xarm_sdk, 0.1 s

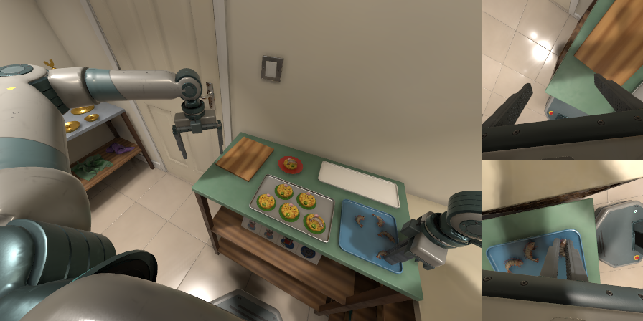R 449 -308 17, 0 0 -100, -92 39 0, 13. L 517 367 122, 0 0 -100, 57 -82 0, 128. Base. Camera 129 33 577, 64 29 -71, 41 -91 0
right.set_servo_cartesian([448.6, -308.3, 17.0, -179.9, -0.1, -113.2])
right.set_gripper_position(86)
left.set_servo_cartesian([517.3, 367.2, 122.5, 179.9, 0.2, 35.1])
left.set_gripper_position(848)
base.move(0.0, 0.0, 0.0)

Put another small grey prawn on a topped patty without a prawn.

right.set_servo_cartesian([448.7, -308.6, 19.2, -179.9, -0.1, -113.2])
right.set_gripper_position(80)
left.set_servo_cartesian([517.6, 367.2, 122.2, 179.9, 0.3, 35.1])
